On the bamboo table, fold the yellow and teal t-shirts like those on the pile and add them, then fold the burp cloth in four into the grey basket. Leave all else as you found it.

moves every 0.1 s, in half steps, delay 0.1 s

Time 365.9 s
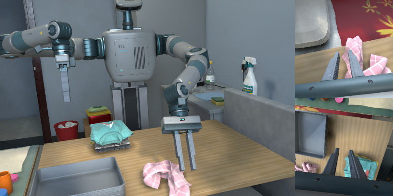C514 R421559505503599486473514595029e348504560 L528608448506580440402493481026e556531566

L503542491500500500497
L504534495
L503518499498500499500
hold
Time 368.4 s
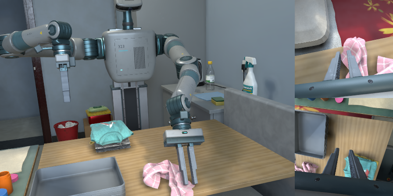C514 R421559505503599486473514595029e348504560 L529617444506579439402493482019e544540566

L496506505500500500496
L494506506
L495506507502500501497
L494506506
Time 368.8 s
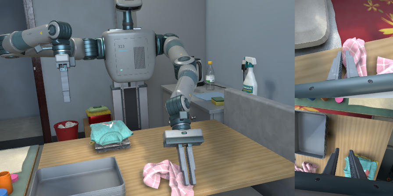C514 R421559505503599486473514595029e348504560 L529617444506579439402494482011e542540566

L494506506501500503497
L494506506
L493506508
L493506508
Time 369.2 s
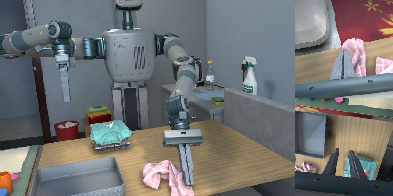C514 R421559505503599486473514595029e348504560 L528617444506579439402493481002e541541566

L493508508
L494506506
hold
hold
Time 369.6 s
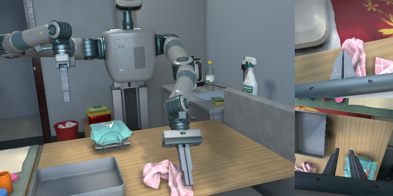C514 R421559505503599486473514595029e348504560 L527617444506579439402493481002e540541565

hold
hold
L499496515
L501482522
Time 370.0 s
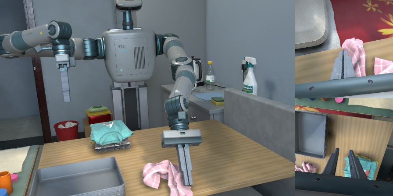C514 R421559505503599486473514595029e348504560 L527617443506579439402493481002e539541565

L505464534502498501500
L510444544504494501500
L515434554505488504500
L520434558506484506500
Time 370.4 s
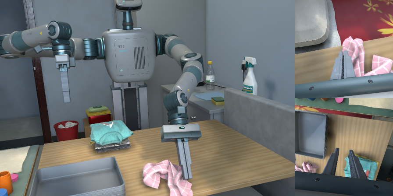C514 R421559505503599486473514595029e348504560 L527613447506580440402493480002e550536566

L524438559508480507500
L527442561510478508500
L530446564509476510500
L534450567510474514500e562458518
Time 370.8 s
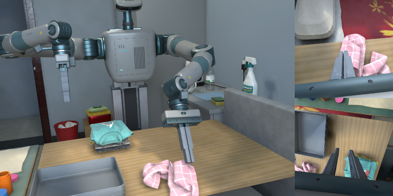C514 R421559505503599486473514595029e348504560 L530603455509582443405491471002e563528567

L537456570509474516500
L539460569509474516500
L539464569507476515500
L540466567507476515500
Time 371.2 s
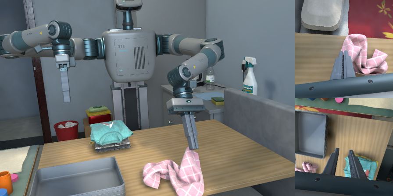C514 R421559505503599486473514595029e348504560 L536596466511585448411485457002e574521571

L536474559505480515500
L529482549507484511500
L520488533504490508500
hold
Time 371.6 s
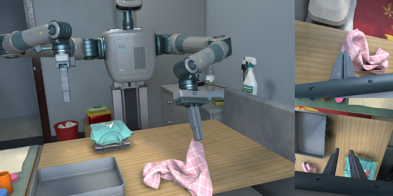C514 R421559505503599486473514595029e348504560 L541592475510587452418480447002e584518576

hold
hold
hold
hold
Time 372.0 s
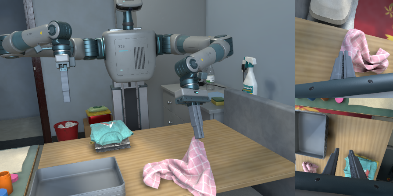C514 R421559505503599486473514595029e348504560 L542591477509588453419479445002e586518577

hold
L502500501
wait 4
R513500498501506498500 L507496511502496505500
R528502493499516497500 L512494519504490512500
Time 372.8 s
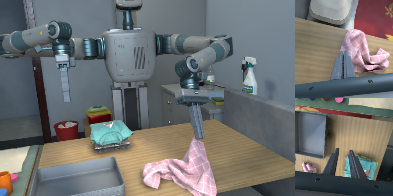C514 R421559505503599486473514595029e348504560 L543592477509588453419479445002e586518577

R548508485499526496500 L522492533507484522500
R565512478498536493500 L531490543509480529500
R574514475498542493500 L538488549510478533500
R579516475498544493500e564502457 L536490553511476536500
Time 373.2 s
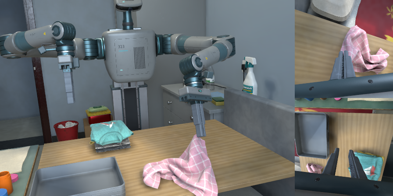C514 R427560503503599486484514598029e352504557 L545591480504590456425474439002e591518580

R578518477498546493500e565498459 L534490553511476536500
R578520479499546491500e565502461 L534492553511476536500e556512545
R576520478499546491500 L535492551511476536500e552512544
R575522480499546491500 L534492548511476536500
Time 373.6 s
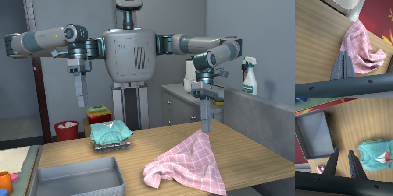C514 R439563499504599485510515598029e362504551 L551590488492592461440465428002e601520587

R574522482499544491500 L532496547510476531500
R576524484499544491500 L532498547512478526500
R575526486500544489500 L530498547512480519500
R575528486500544489497 L530498547513482517500
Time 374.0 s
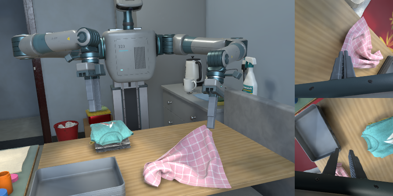C514 R449567496504599484532514594029e372505545 L555589495482592464455460420002e609522595

R573530486500546487500 L528498546514482515500
R574532488500546487497 L528498546514482515500
R572532487500546489500 L529498544514482515500
R574532490500544489500 L529498544514482515500
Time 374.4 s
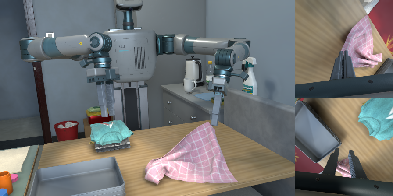C514 R461571493506598483555511583029e382509541 L560589502476592468467462413002e614523601

R573534492500544489500e564524482 L527498544514482515500
R570534493500542487500e563520484 L526498541514484515500
R559530495500538489500 L521496535510486514500
R546526497501530492500 L515498529509488512500
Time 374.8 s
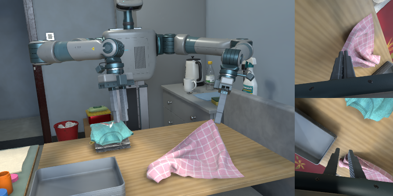C514 R475578491507598482576507565026e392512538 L565589509471592473481467408002e618523606

R529514497 L509496518
hold
R504502501499504497500
hold
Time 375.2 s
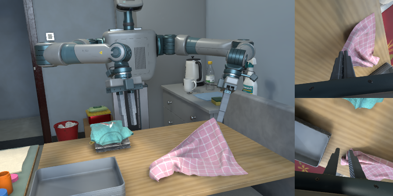C514 R481581490508598481584504554026e397514537 L568589512468591475487469406002e621524609

R499498502
R499496502500500500500
hold
hold
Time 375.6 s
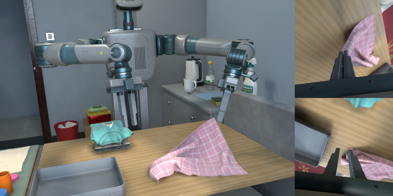C514 R481581490508598481584503554026e397514537 L568589513467591475488470406002e621524609

hold
hold
R496498501 L497498503
R493498502 L495498502
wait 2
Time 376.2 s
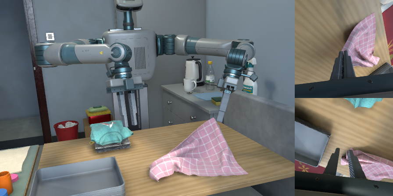C514 R481581490508598481584503554026e397514537 L568589513467591475487470406002e621524609

hold
hold
L495482502502496501500e496484492
L490464505504492501500e496476492
R499498502 L485438507506486502500
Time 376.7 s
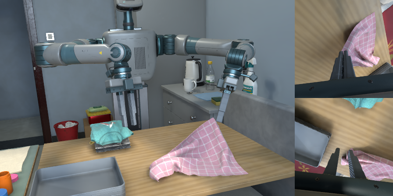C514 R480581490508598481584503554026e396514537 L567589513467591475488470405002e621524609

L481420512507482505500
L478410515507478505500
L477406517509478505500
L476404519509478505500
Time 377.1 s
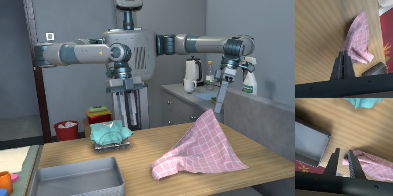C514 R480581490508598481584503554026e396514537 L565578514468591475497473404002e621518609

L476404521509478505500
L474402525508478507500e499452502
R497498501 L474406527508478507500
L476420525507480505500
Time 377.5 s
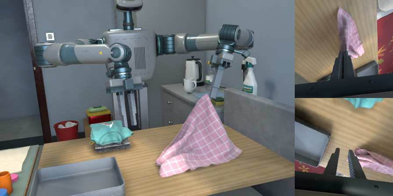C514 R481581490508598481584503554026e397514537 L561563517468591475510477403002e621511609

L481438523505484504500
L486460514
hold
hold
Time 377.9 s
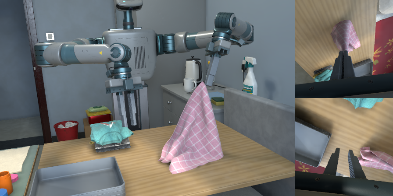C514 R480581490508598481584503554026e397514537 L558552520468591475519480404002e621506610

hold
hold
hold
hold
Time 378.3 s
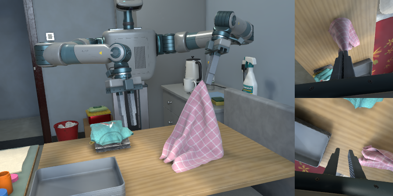C514 R480581490508598481584503554026e396514537 L558552520468591475520481404002e621505610

hold
hold
hold
hold
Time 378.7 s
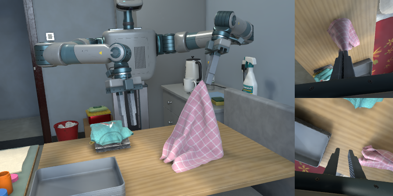C514 R480581490508598481584503554026e396514537 L558551520468591475520481404002e621505610

hold
hold
hold
hold
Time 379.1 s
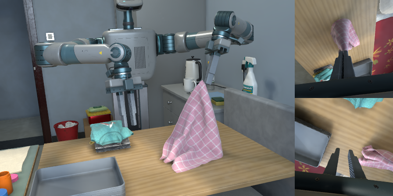C514 R480581490508598481584503554026e396514537 L558552520468591475520480404002e621505610

hold
hold
hold
hold
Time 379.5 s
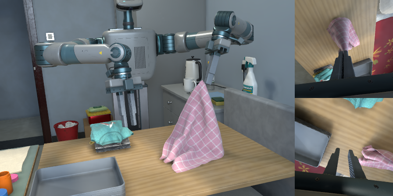C514 R480581490508598481584503554026e396514537 L558552520468591475520481404002e621505610

hold
hold
hold
hold
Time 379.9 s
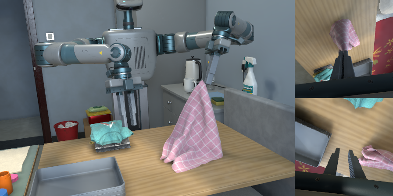C514 R480581490508598481584503554026e396514537 L558552520468591475520480404002e621505610

hold
hold
hold
hold
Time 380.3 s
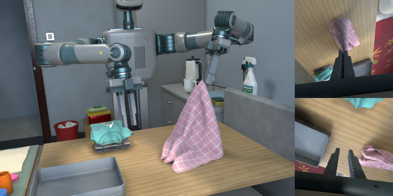C514 R480581490508598481584503554026e396514537 L558552520468591475520480404002e621505610

hold
hold
hold
hold
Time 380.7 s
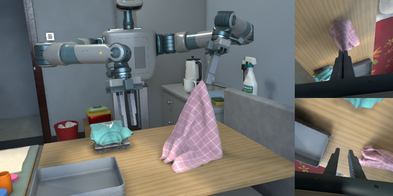C514 R480581490508598481584503554026e396514537 L558552520468591475520480404002e621505610

hold
hold
hold
hold
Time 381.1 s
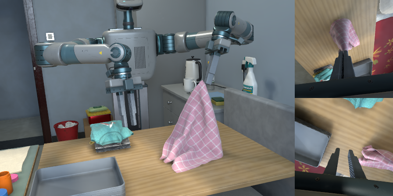C514 R480581490508598481584503554026e396514537 L558552520468591475520480404002e621505610

hold
hold
hold
hold
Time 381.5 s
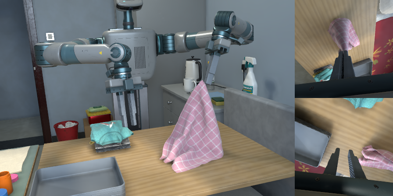C514 R480581490508598481584503554026e396514537 L558552520468591475520480404002e621505610

hold
hold
hold
hold
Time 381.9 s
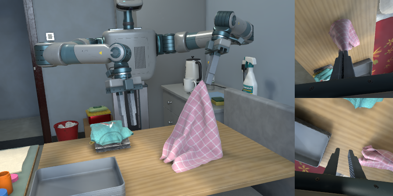C514 R480581490508598481584503554026e396514537 L558552520468591475520480404002e621505610

hold
hold
hold
hold
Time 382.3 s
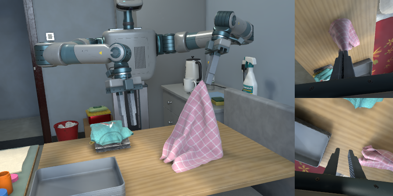C514 R480581490508598481584503554026e396514537 L558552520468591475520480404002e621505610

hold
hold
hold
hold
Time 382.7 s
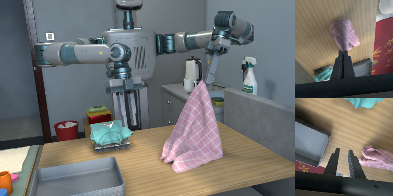C514 R480581490508598481584503554026e396514537 L558552520468591475520480404002e621505610

hold
hold
hold
R502496505499492497500 L495486502
R506494508500484494500 L491472501
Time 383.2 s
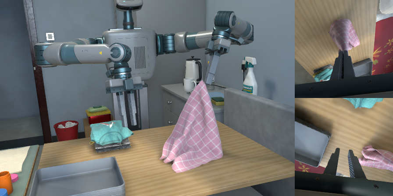C514 R480581490508598481584503554026e396514537 L558552520468591475520480404002e621505610

R511492512500472489500 L485454499501498498500
R512490515501464485503 L482440498
R515490518502458482500 L478434496503496499500
R518490521503454480500 L478430496e475458476
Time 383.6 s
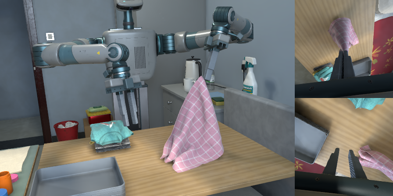C514 R482581491513597482579501561028e394515538 L557547520468591475520480404002e620503609

R520492522502454482500 L482430498503498499500
R522492521500454481500 L484430498501498498500
R524494521500454481500 L485432499501498498500
R526496522501454479500 L487434500501498498500
